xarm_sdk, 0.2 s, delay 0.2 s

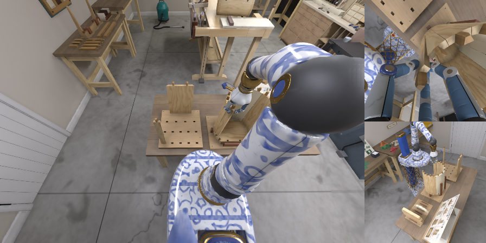R 400 -116 347, 2 0 -100, 32 -95 1, 6, tips 0 -21 146, 6 3 146, -5 3 146. Base. Head 0 58. Camera 9 151 861, 53 0 -85, 0 -100 0
arm.set_servo_cartesian([400.4, -115.8, 346.9, 179.5, -0.8, 18.6])
arm.set_gripper_position(35)
arm.move_thumb(0.0, -20.7, 145.9)
arm.move_index(5.7, 2.7, 145.5)
arm.move_middle(-4.9, 3.0, 146.4)
base.move(0.0, 0.0, 0.0)
head.move(0.1, 58.0)

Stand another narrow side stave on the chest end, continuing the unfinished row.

arm.set_servo_cartesian([402.6, -115.8, 332.3, 179.5, -0.8, 18.6])
arm.set_gripper_position(52)
arm.move_thumb(0.0, -4.9, 138.5)
arm.move_index(-12.3, -7.2, 132.5)
arm.move_middle(15.3, -8.6, 131.1)
base.move(0.0, 0.1, 0.0)
